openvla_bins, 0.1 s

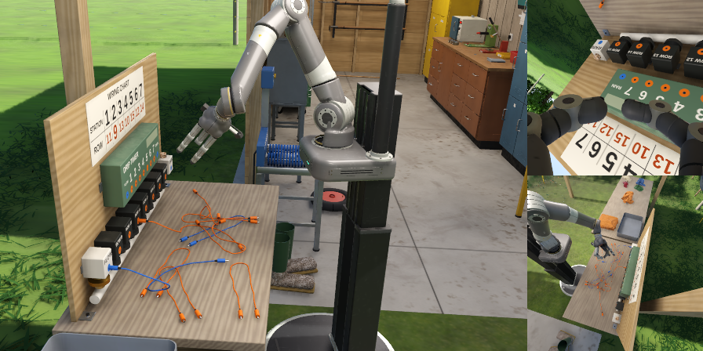R -211 -148 1879, -42 31 85, -50 70 -50, 14, tips 0 -20 157, 30 112 167, 0 17 160, -30 111 168. Base. Camera 1005, 3 -93 -38

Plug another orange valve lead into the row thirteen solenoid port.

129 136 131 119 138 131 43 128 128 128 128 129 127 128 128 128 128 129 127 128 128 128
